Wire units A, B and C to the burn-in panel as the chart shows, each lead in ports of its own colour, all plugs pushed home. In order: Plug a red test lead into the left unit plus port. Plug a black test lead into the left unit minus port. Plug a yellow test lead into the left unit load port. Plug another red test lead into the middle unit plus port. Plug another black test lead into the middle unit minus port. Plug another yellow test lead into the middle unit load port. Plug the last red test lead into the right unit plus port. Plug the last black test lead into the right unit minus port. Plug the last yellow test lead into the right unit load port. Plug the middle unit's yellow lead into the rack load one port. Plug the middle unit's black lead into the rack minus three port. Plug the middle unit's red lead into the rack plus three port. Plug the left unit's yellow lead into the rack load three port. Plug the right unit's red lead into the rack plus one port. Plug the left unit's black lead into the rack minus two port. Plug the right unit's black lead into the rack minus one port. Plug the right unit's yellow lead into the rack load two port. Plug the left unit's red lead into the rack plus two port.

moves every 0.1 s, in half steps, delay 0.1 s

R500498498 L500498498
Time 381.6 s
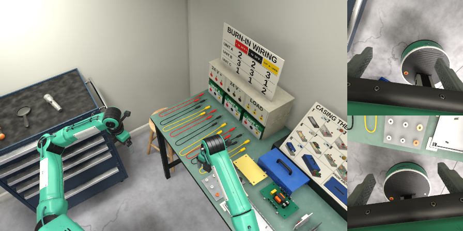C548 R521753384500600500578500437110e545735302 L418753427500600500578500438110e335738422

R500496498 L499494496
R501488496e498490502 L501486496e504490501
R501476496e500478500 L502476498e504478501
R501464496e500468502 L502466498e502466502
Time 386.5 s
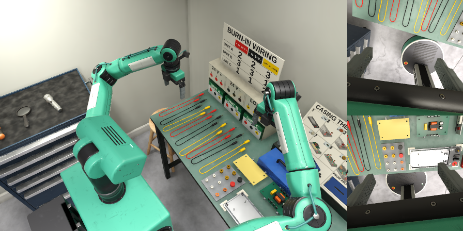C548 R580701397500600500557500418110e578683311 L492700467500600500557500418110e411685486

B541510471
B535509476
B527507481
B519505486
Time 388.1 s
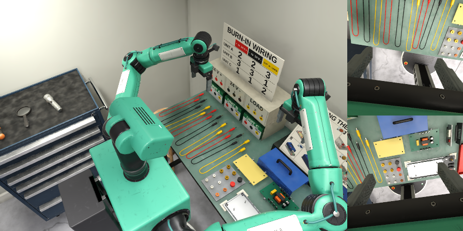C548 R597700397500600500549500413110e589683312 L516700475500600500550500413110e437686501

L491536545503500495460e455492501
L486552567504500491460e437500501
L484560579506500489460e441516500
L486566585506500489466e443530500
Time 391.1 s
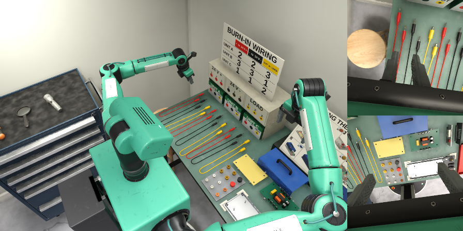C548 R597700397500600500549500413110e589683312 L508756543528595516550500413023e406700499

L530580536505500493500e545520509
L533586540505502493500
L534584542507502492500
L535586539507500492500
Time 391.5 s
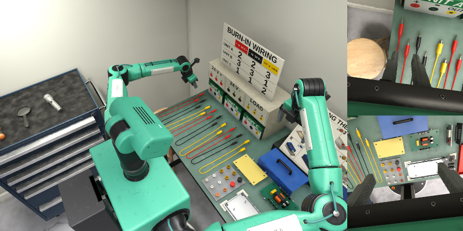C548 R597700397500600500549500413110e589683312 L515774552532593518549500413023e416705500

L534586536505500493500
L535586529503500495500
L534582523
L528566514e564534494
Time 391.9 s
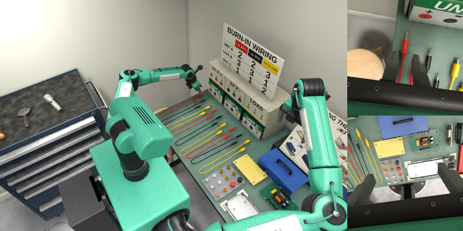C548 R597700397500600500549500413110e589683312 L522793559535592519549500413023e428714500

L518546508
L507520503
L502506498
hold
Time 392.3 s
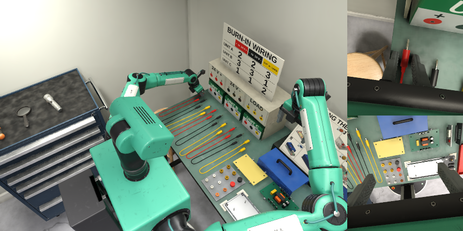C548 R597700397500600500549500413110e589683312 L525800560535591520549500413023e433717499

L499498496500500500484
hold
hold
hold
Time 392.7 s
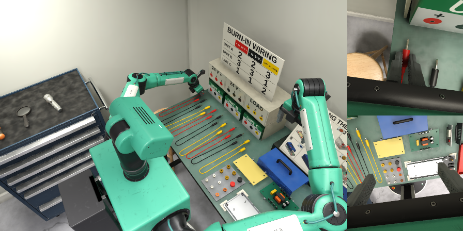C548 R597700397500600500549500413110e589683312 L525800560535592520549500413010e433717499

hold
L500496498500500500495
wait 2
L500478498
L501460496
L504454483502498500500
L512460471
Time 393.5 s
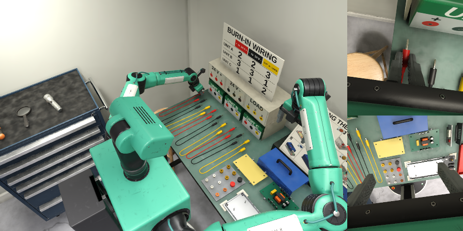C548 R597700397500600500549500413110e589683312 L525795560535591520549500413010e431715500

L518474471500498500500
L520490479
L514498489500498500500
hold
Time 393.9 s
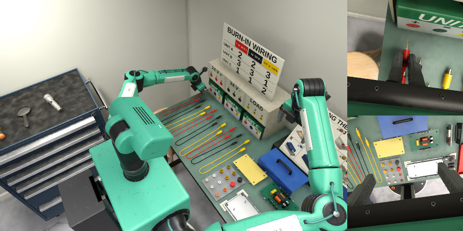C548 R597700397500600500549500413110e589683312 L529791555535591520550500413010e432714500

hold
hold
L499496496
hold
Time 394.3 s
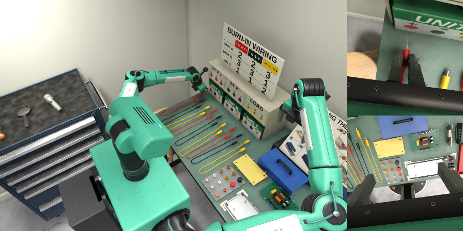C548 R597700397500600500549500413110e589683312 L529791555535591521551500414010e432714500

L506498501
L516496507
L522496508
L520496508
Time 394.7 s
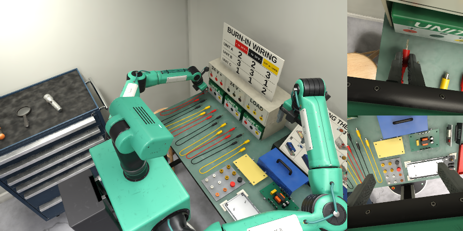C548 R597700397500600500549500413110e589683312 L532791557535591521550500414010e435714500

L518496508
L518496508
L521496510
L525496511
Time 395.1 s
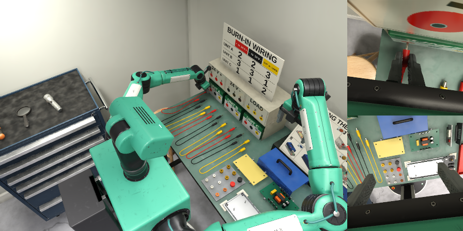C548 R597700397500600500549500413110e589683312 L535791559534592520550500414010e441716499

L523496509
hold
hold
hold
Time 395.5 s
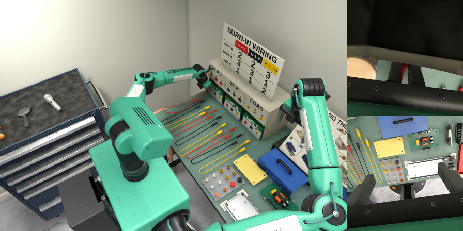C548 R597700397500600500549500413110e589683312 L537791560534592520550500414010e444716498

L502496500
L500496498502500498514
L500496498502500498512
hold
hold
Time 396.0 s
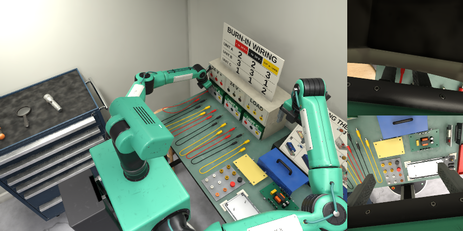C548 R597701397500600500549500413110e589683312 L538791560535592520550500414022e444716498

L495492495
L487480488e489486504
L477468480
L466470458
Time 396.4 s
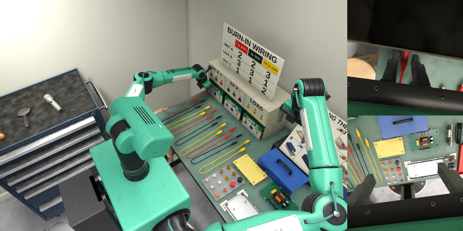C548 R597700397500600500549500413110e589683312 L536789559535591521551500414022e439713500

L458484437
L457504432
L463520441
L473532459
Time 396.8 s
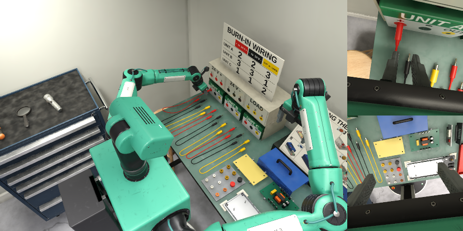C548 R597700397500600500549500413110e589683312 L528788547535591521551501414022e425711500

L481534478
L490522490
hold
hold
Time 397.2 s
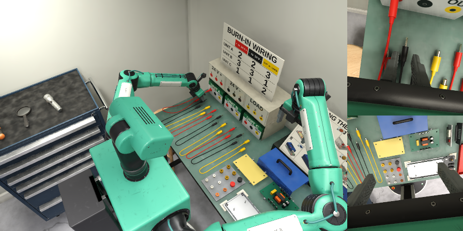C548 R597701397500600500549500413110e589683312 L525794544535591521550500414022e423712500

L500496498
L500498498
L504510499
L506522501
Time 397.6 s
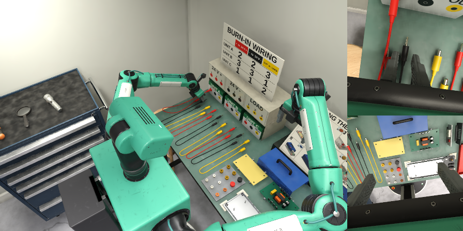C548 R597700397500600500549500413110e589683312 L525795544535591521550500414022e424713500

L507526503
L503520503e520506500
L502510500
hold
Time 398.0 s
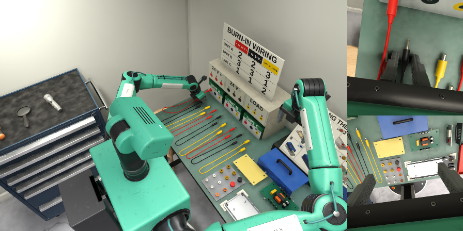C548 R597701397500600500549500413110e589683312 L526799545535591521550500414022e427714500

hold
L497498497500500500484
hold
hold
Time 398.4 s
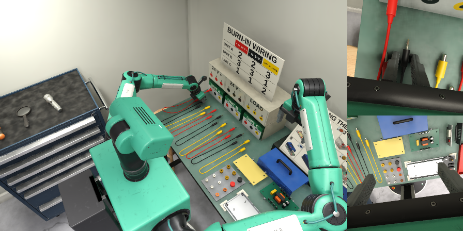C548 R597700397500600500549500413110e589683312 L526800545535591521550500414011e427714500

L500496498
hold
L500496498502500500496
hold
L499496496500500500500
